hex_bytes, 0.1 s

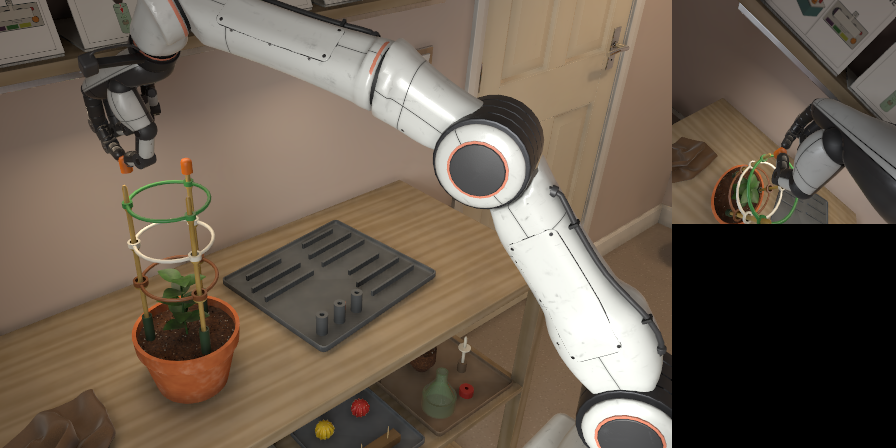R -305 448 897, 0 100 2, -74 -1 68, 2, tips 24 49 154, 26 80 156, 9 64 89, -14 60 80, -31 59 72. Camera 887, 1 52 85, 100 -1 0

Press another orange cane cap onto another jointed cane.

808801844800800800FFF800800800800800800800800800800800800800800800
